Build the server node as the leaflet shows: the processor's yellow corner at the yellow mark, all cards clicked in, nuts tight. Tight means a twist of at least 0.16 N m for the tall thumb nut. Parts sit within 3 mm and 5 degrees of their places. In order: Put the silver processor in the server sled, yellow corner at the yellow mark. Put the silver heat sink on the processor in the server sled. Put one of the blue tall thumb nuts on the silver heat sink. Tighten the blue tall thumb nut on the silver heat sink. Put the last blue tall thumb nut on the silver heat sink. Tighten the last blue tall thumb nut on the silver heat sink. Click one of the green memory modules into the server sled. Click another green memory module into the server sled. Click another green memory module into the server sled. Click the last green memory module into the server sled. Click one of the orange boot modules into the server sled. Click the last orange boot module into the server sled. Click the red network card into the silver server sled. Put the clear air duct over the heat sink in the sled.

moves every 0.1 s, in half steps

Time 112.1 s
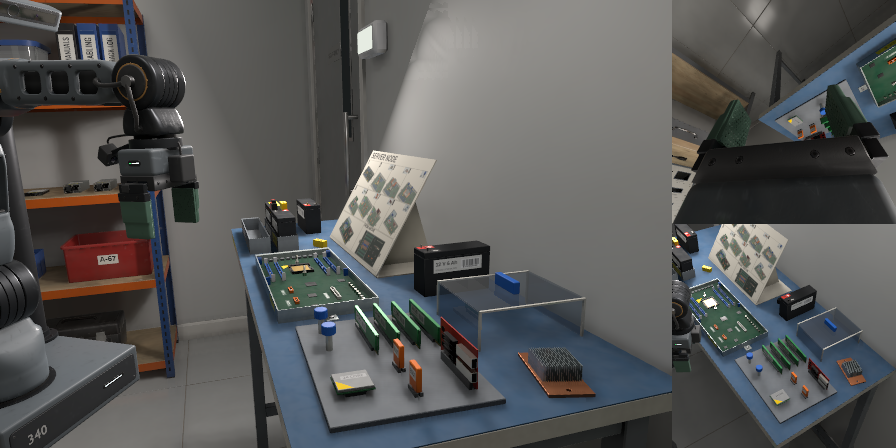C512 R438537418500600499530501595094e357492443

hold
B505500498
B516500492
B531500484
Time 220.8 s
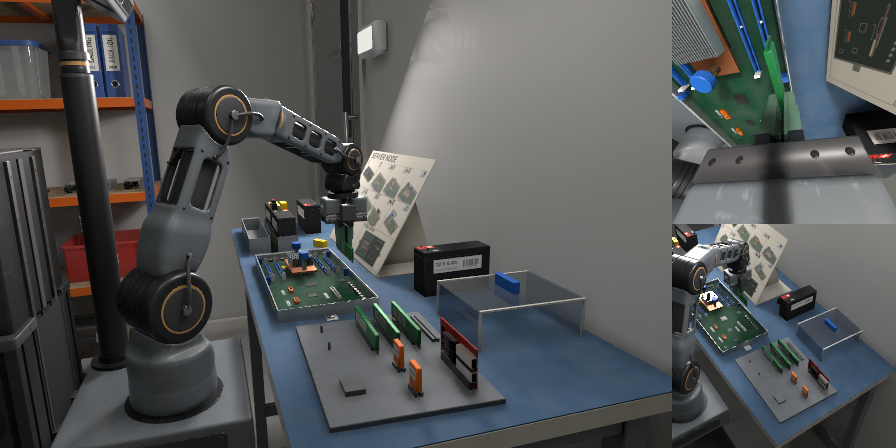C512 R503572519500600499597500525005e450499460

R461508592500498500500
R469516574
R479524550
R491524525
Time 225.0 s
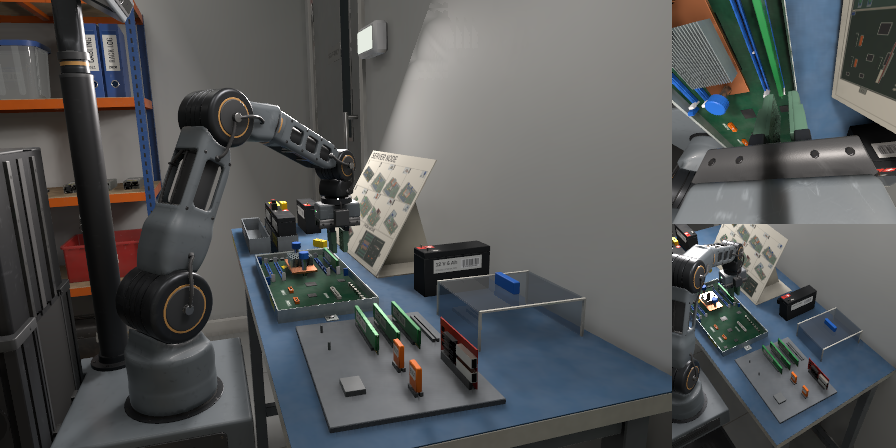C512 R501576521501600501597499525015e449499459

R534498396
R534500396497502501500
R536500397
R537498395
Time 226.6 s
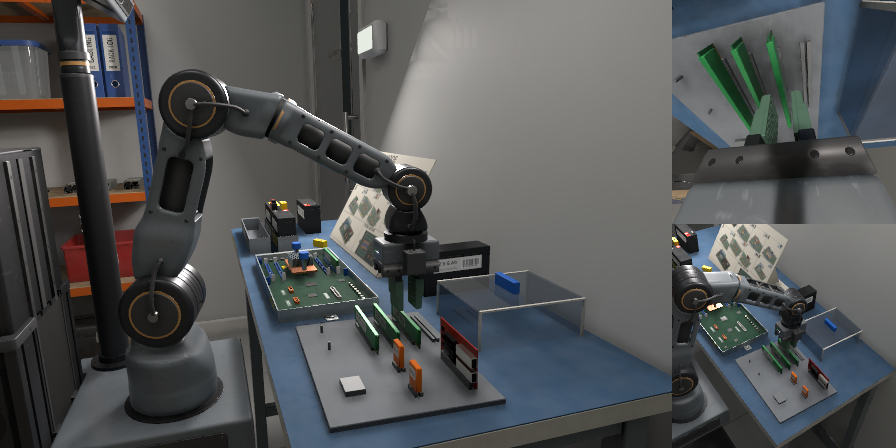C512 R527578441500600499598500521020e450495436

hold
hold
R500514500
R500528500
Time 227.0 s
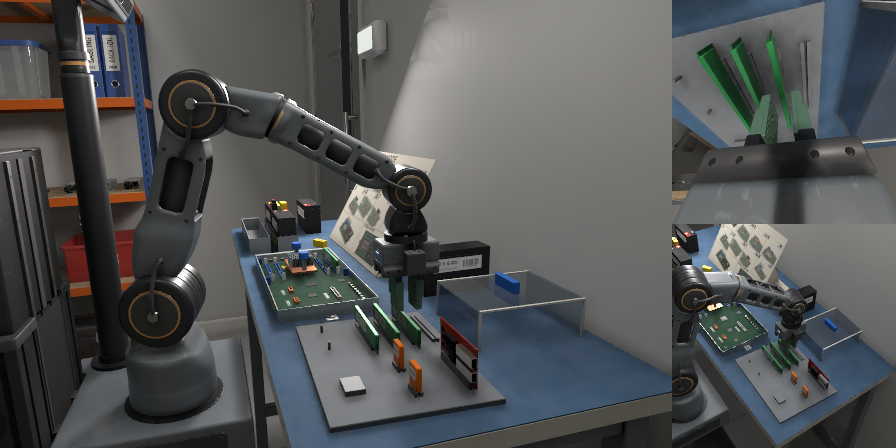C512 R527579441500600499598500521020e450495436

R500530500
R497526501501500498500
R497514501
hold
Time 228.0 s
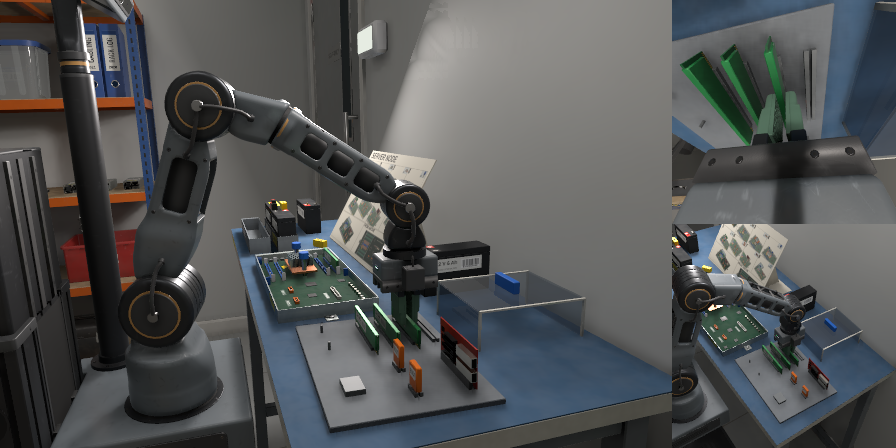C512 R527585441501600500598499521006e452495436

hold
hold
hold
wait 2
R500486500
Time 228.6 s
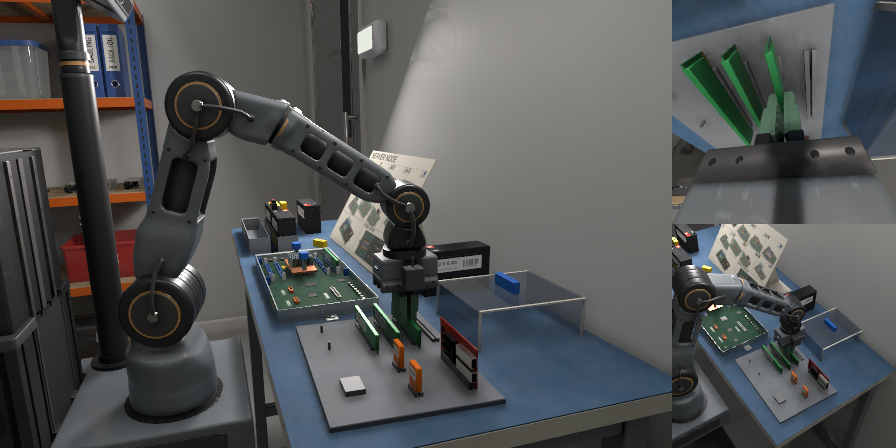C512 R527585441501600500598499521005e452495436

R500470504
R492454523
R481446547
R470456572
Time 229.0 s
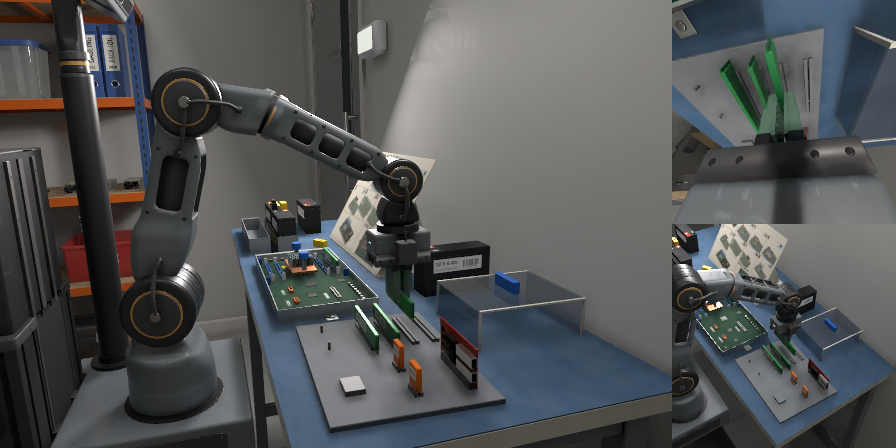C512 R524574448502600499598499521005e446494437

R465476588
R462490593501498503500
R461496597
R461500597500498500500
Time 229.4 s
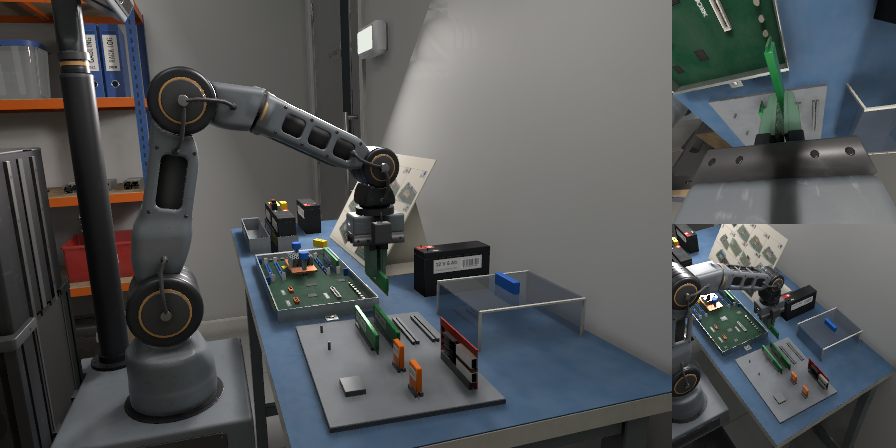C512 R517572466501600499597500522005e442493439

R463502596
R464502594502498501500
R461502595
R461502597
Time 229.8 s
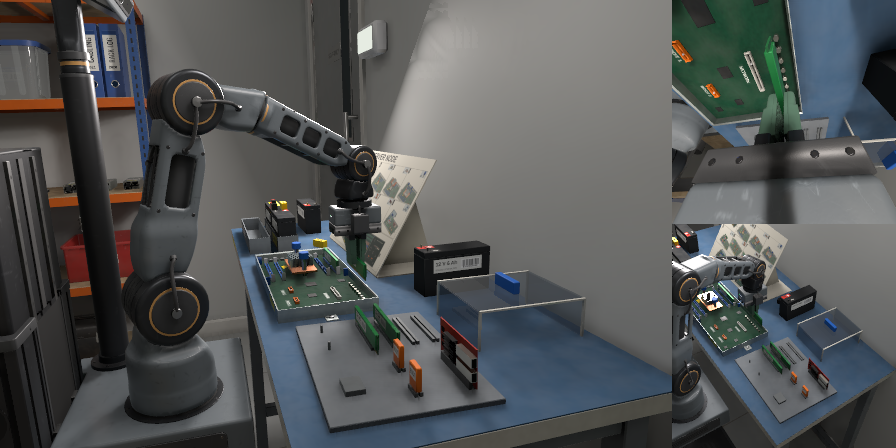C512 R507572490501600499597500524005e442494444

R461502595
R462502598502498501500
R462502598
R461502595
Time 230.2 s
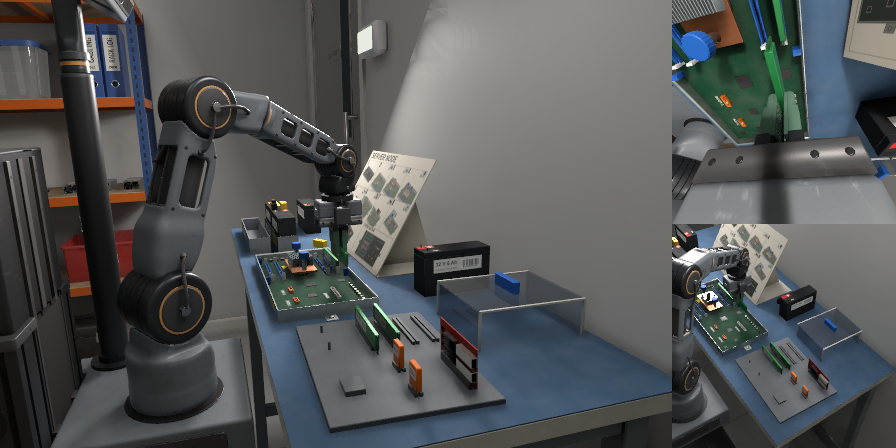C512 R499572512501600500597500525005e445495451

R461502595
R463504596500498500500
R463508592
R470518575
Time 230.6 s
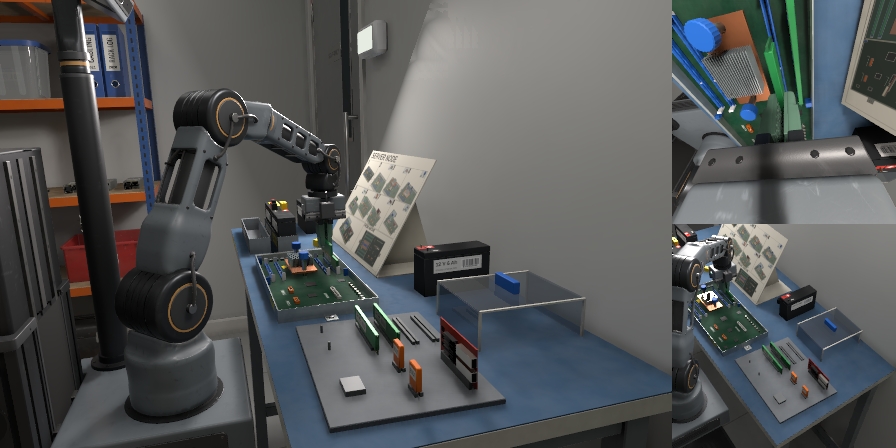C512 R491573532501600499597500525005e447499463

R480526548
R491524525
R498518508
R502512501
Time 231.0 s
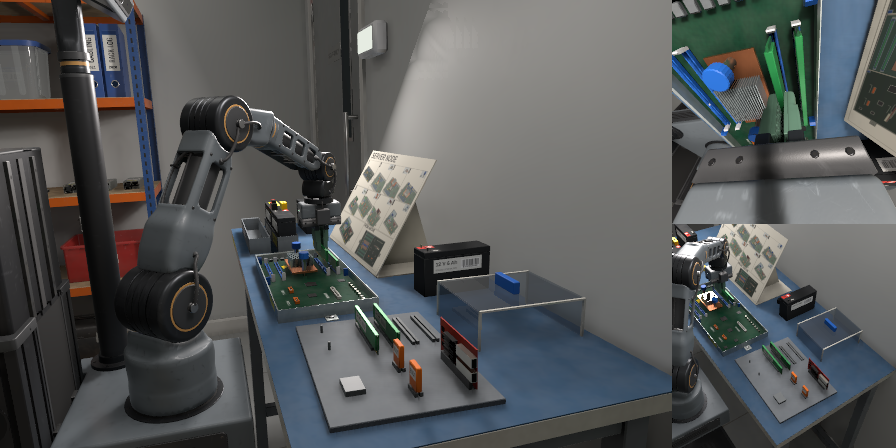C512 R489578537501600500597500525005e448502468

R501508498
hold
hold
hold
R500508500500498500500
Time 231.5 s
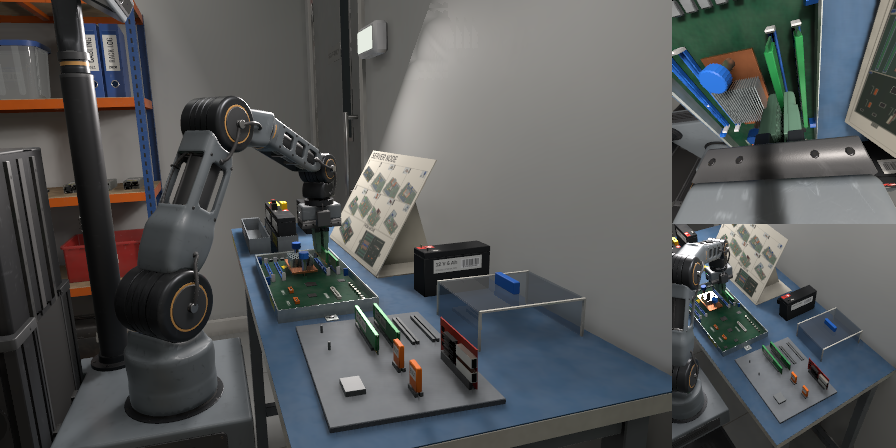C512 R489579537501600500597500525005e448502468

R500516500
R500520500
R500520500
R501524498
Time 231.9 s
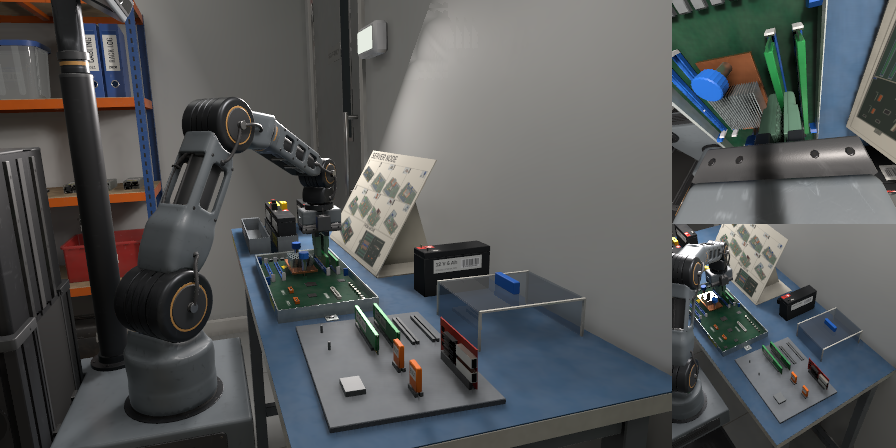C512 R489582537501600500596499526005e449502469

R501532498500500500500
R499532497
R499538497
R501540498
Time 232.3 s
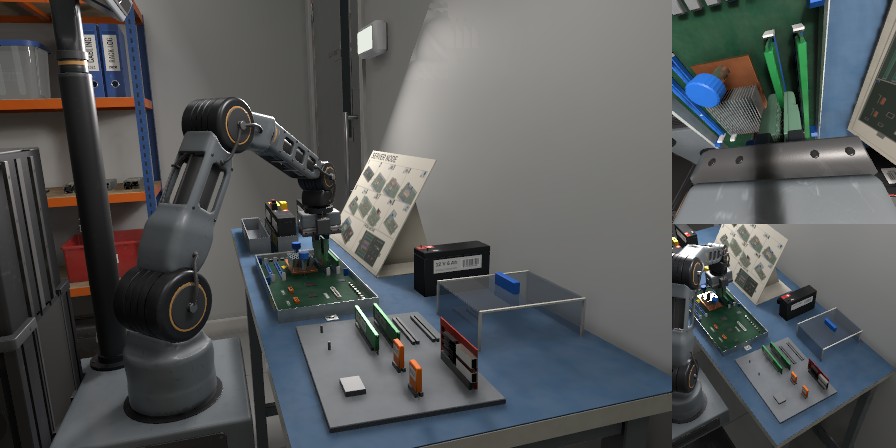C512 R489583537502600501597498526005e449503469

R501538498
hold
R501528498
R501514498
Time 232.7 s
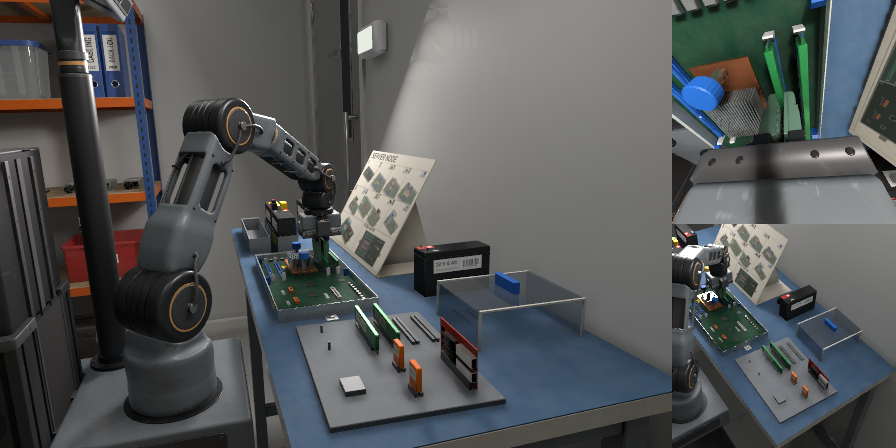C512 R489584537501600501597498526005e449503469

R501500498
R501496498
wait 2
R501496498500500500510
R501496498498500499509
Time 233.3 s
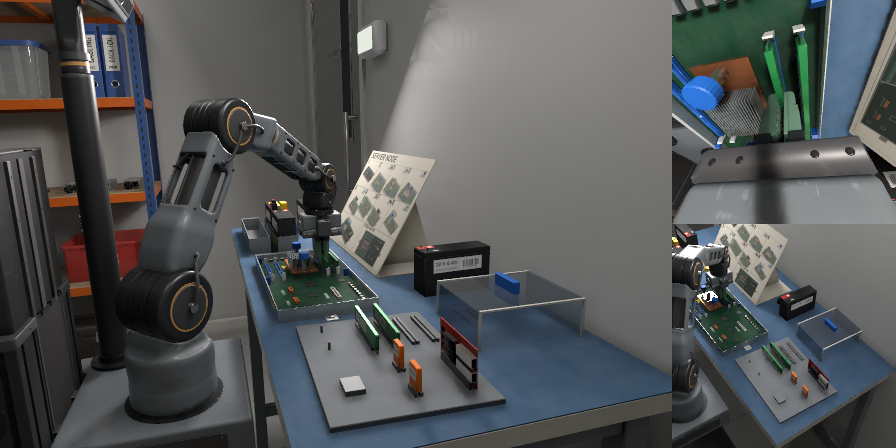C512 R489584537500600501597499526005e449503469

hold
hold
hold
hold
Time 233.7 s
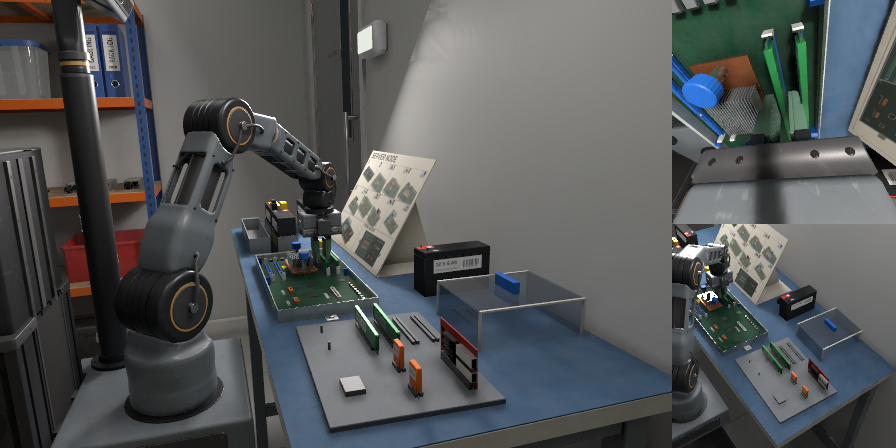C512 R490584537501600500597499526014e449503469

R500490500
R500474500
R505464478
R518466442
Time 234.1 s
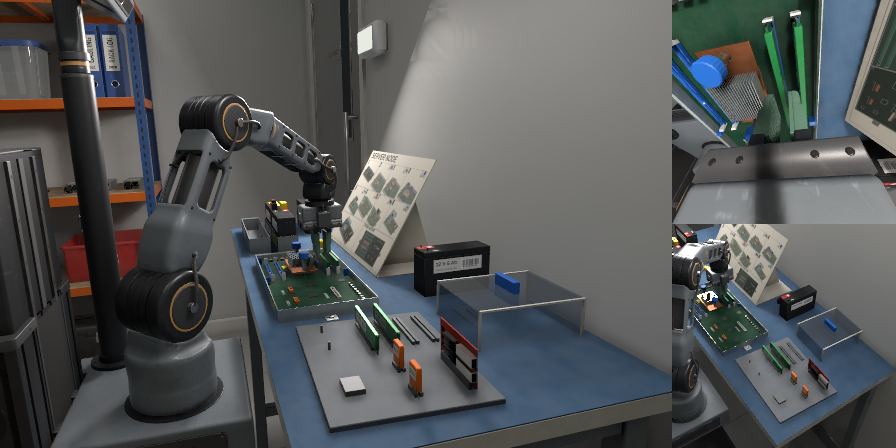C512 R490579535501600500597499526014e448501467

R528476411502502501506
R531488401
R532496396
R532498396497502501500
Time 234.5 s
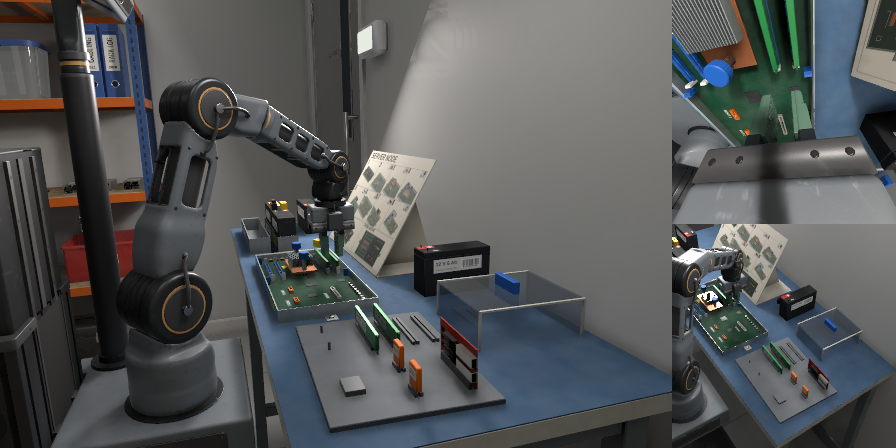C512 R497576511500600501597499525020e445496453

R533498395
R534498393
R534498393
R533500395498502499500
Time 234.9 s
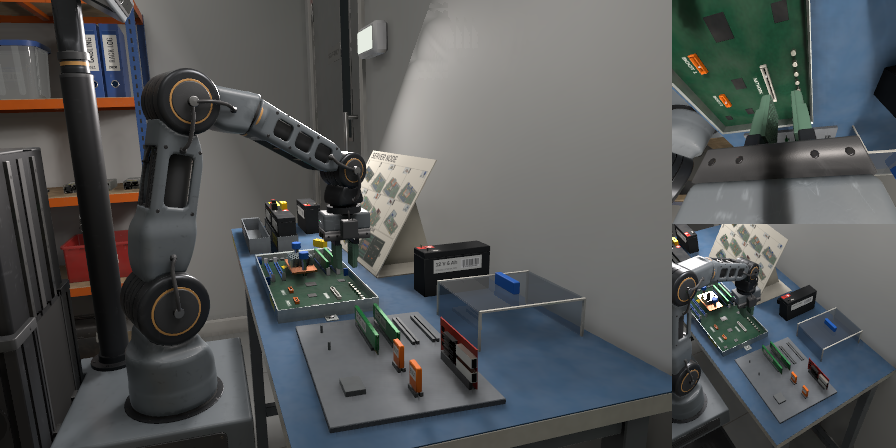C512 R504575488500600500597500524020e441493443

R534500393
R534498396
R534498396
R533498395498502499500
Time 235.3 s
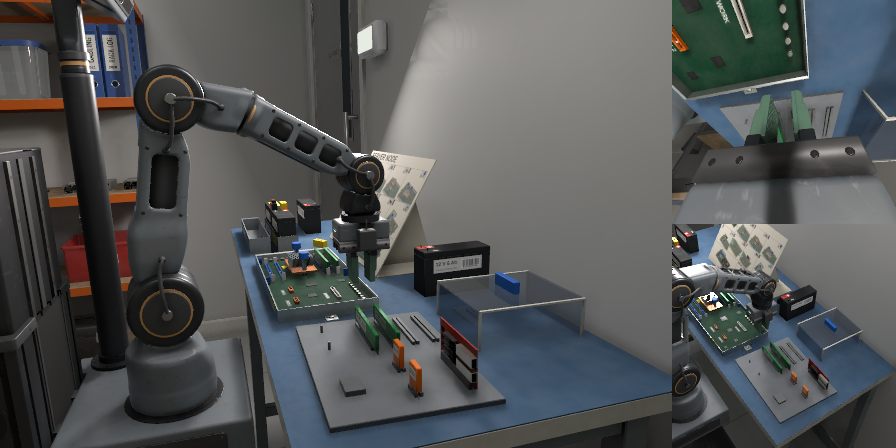C512 R511575464500600500597500523020e438492438

R533498395
R534500393
R531508405500502500500
R523520428
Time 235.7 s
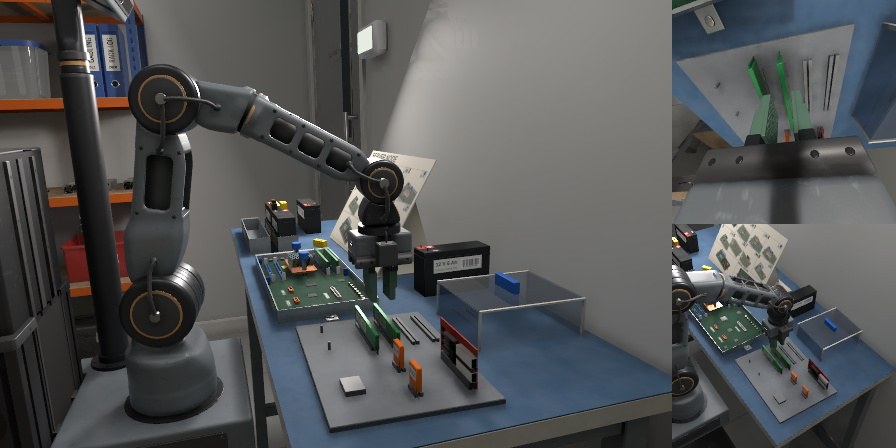C512 R517576443501600501598499521020e439493436

R515522456
R508512482
hold
hold
